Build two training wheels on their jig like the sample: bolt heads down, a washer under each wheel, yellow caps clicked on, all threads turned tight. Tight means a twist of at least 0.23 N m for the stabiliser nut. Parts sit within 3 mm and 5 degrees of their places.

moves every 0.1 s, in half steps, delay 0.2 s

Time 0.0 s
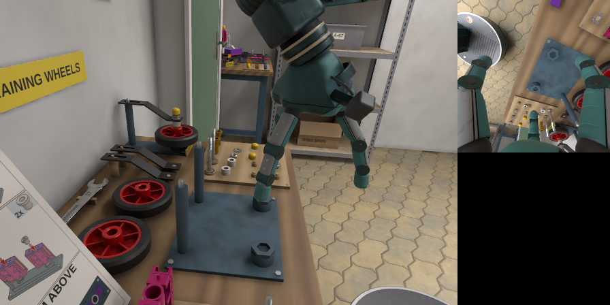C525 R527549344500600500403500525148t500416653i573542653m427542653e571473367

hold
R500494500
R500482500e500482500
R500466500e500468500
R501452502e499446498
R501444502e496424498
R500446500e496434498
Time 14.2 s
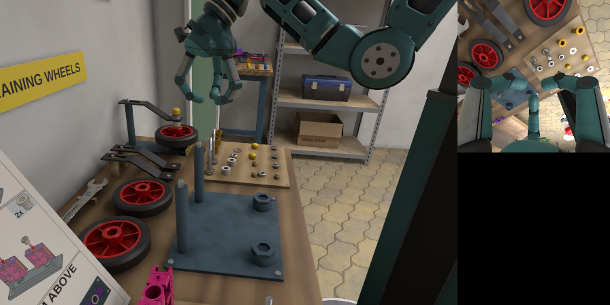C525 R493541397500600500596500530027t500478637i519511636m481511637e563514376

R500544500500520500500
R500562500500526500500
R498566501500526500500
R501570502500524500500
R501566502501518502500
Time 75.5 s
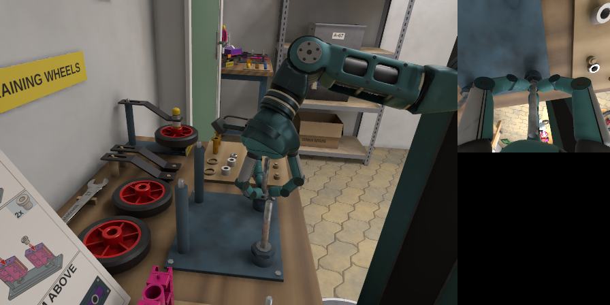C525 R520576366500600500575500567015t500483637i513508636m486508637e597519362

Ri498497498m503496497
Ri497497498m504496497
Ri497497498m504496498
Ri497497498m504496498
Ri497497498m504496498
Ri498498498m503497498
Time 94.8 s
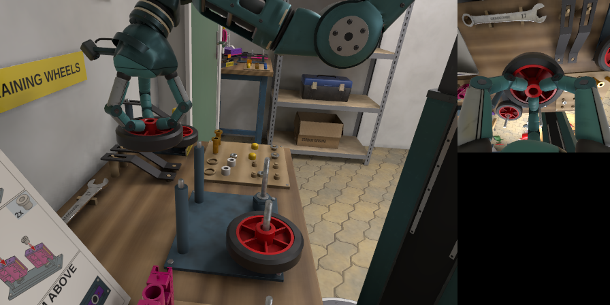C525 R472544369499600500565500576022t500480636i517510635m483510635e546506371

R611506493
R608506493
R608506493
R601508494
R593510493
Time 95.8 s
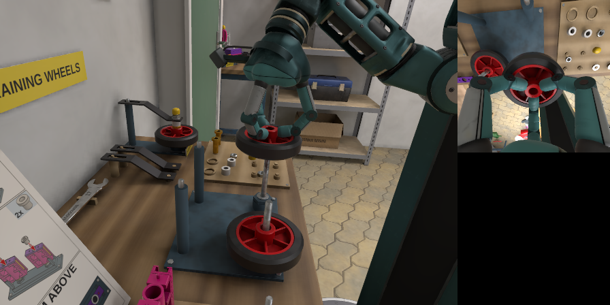C525 R520546366499600500565501576022t500480635i517510635m483510635e588519364

hold
Ri491496495m509496495
Ri491496495m509496495
Ri491496495m509496495
Ri491496494m510496494
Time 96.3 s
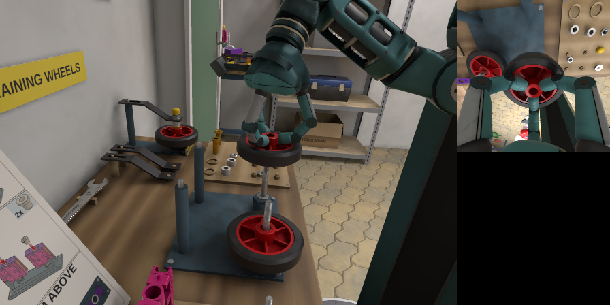C525 R520549366500600500565500576022t500480635i517510636m483510635e589519364

Ri491496494m510496494
R498504501i491496494m510496494
R498510501i491496495m510496495
R500516503i491496495m510496495
R500518503i490496495m510496495
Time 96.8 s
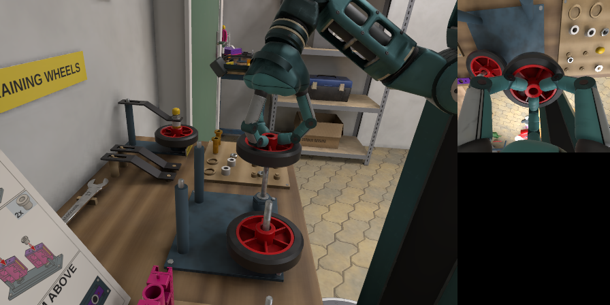C525 R520549366500600500565500576022t500480635i517510635m483510635e589519364

R500526500i490496494m510496494
R500536500i490496494m510497494
R500548500i490497494m510497494
R500554500i490497494m510497494
R502554499i490497494m510497494
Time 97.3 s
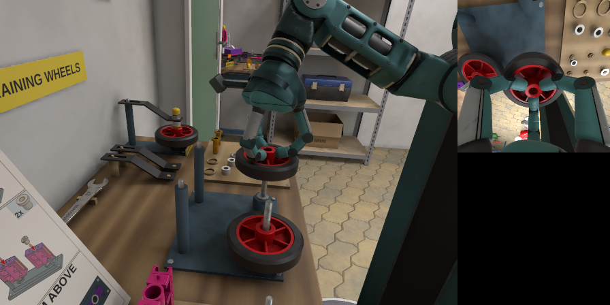C525 R520556366500600500565500576022t500480635i517510636m483510636e591519363

R502546499i490497494m510497494
R500532500i490497494m510497494
R500520500i490497494m510497494
R500512500i490497494m510497494
Ri490497494m510497494
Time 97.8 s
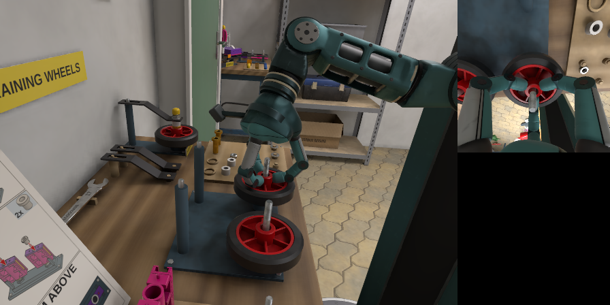C525 R520568366500600500565500576022t500480635i517510636m483510636e594519362

R500500500i490497494m510497494
Ri490497494m510497494
Ri490497494m510497494
Ri490497494m510497494
Ri490497494m510497494
Ri490497494m510497494
Ri490497494m510497494
R500500500i490497494m510497494
R502502499i490497494m510497494
R502504499i490497494m510497494
R502506499i490497494m510497494
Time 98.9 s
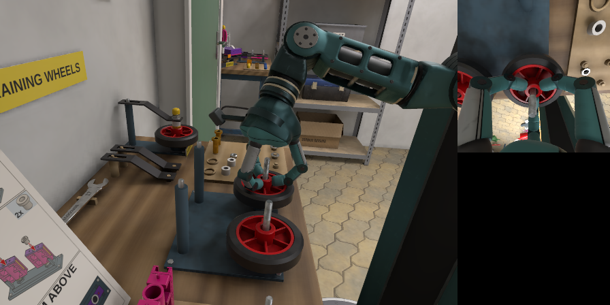C525 R520569366500600500565500576022t500480635i517510636m483510636e594519362

R500506500i490497494m510497494
Ri490497494m510497494
R500500500i490497494m510497494
Ri490497494m510497494
Ri490497494m510497494
Rt500503498i495498497m505499497
Rt500500499i499500500m501500500
Rt500499500i501500500m499500500
Rt500498500i501501500m499501500
Rt500498500i502501500m498501500
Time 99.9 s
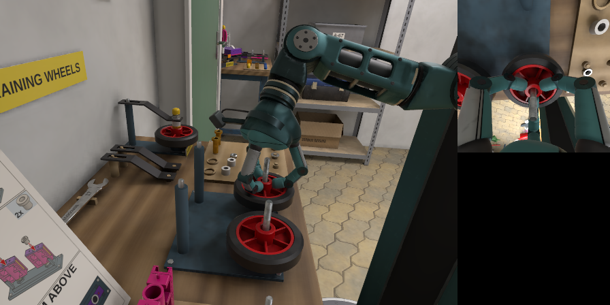C525 R520571366500600500565500576024t500479636i517510636m483510636e595519362

Rt500497500i502501500m498501500
Ri503502500m497502500
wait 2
Rt500500501
Rm499500501
hold
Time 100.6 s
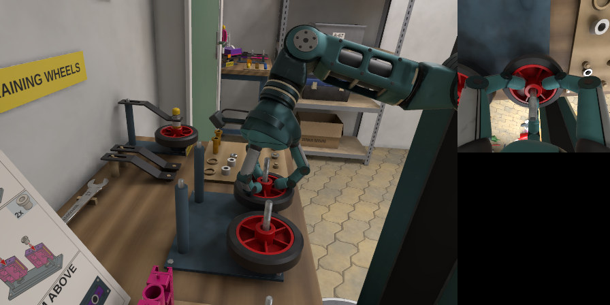C525 R520571366500600500565500576032t500475636i521512636m479512636e595519362

R500488500i501500500
R500468500
R498446504
R496428511
R486434533
R470460566
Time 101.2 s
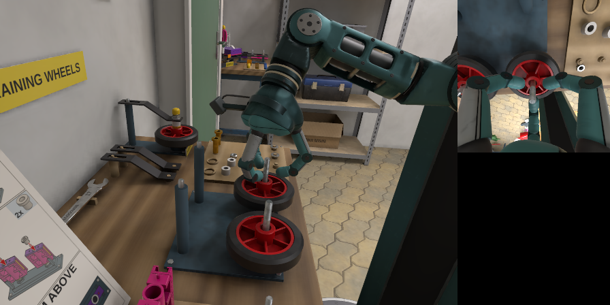C525 R520563367500600500565500576033t500475637i522513636m478513637e594519362

R458488592502498499500
R456508602
R458518604
R458520601500500500500
R459518599
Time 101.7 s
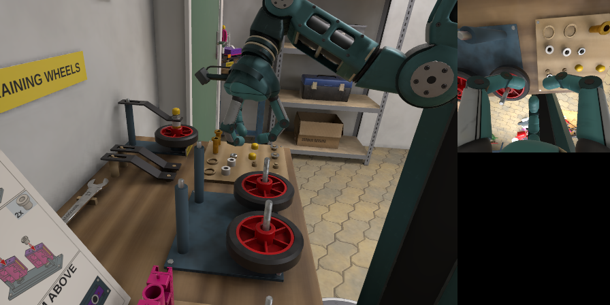C525 R511557386500600500564500577033t500475637i522513636m478513637e580518369

R459518599
R458518598
R460520591
R470524572500498500500
R481530546
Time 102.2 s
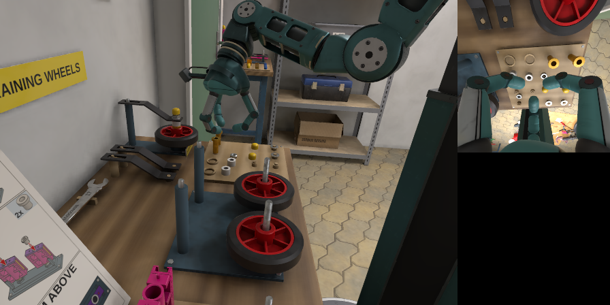C525 R500562412500600500564500577033t500475637i522513636m478513637e564512384

R491528524
hold
hold
hold
hold
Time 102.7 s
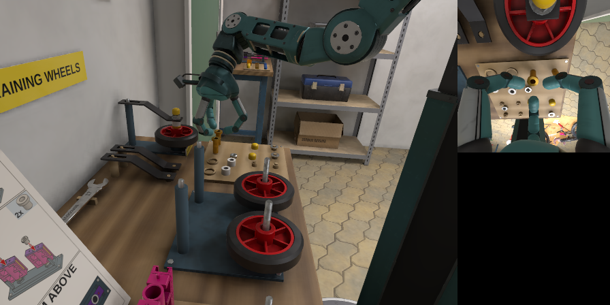C525 R496567421500600499564500577033t500475637i522513636m478513637e557507392

hold
R500512500i499500501m501500500
R499522498
R499524498i499500500
R499518498
R500510500
